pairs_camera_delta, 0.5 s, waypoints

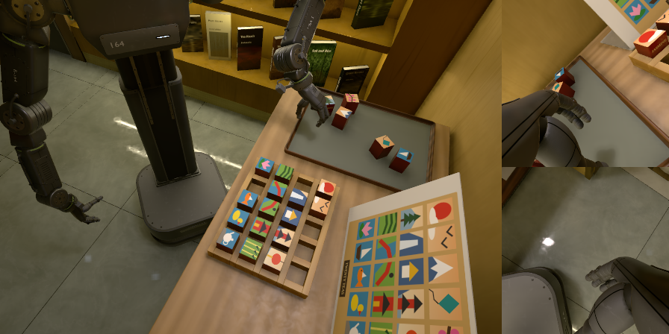R -596 165 1155, 45 -14 88, -29 91 30, 81, tips 13 -10 103, 18 89 104, 3 90 105, -11 90 102, -24 88 86. L 182 -149 917, -5 59 81, -91 -36 21, 51, tips 13 -7 104, 20 -71 105, 5 -71 105, -8 -34 56, -18 -33 50. Base. Camera 1608, 4 -58 -81

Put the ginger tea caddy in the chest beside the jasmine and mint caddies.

R: position x=+0 y=+0 z=+0 thumb thumb_x=+0 thumb_y=+0 thumb_z=+0 index index_x=+0 index_y=+0 index_z=+0 ring ring_x=+0 ring_y=+0 ring_z=+0 | L: position x=+86 y=-101 z=+95 rotation rx=+1.7 ry=-19.0 rz=-26.3 grip=+1 thumb thumb_x=+0 thumb_y=+0 thumb_z=+0 middle middle_x=+0 middle_y=+0 middle_z=+0 ring ring_x=+0 ring_y=+0 ring_z=-1 little little_x=+0 little_y=+0 little_z=+0 | base forward=+0 left=+0 turn_left=+0.0
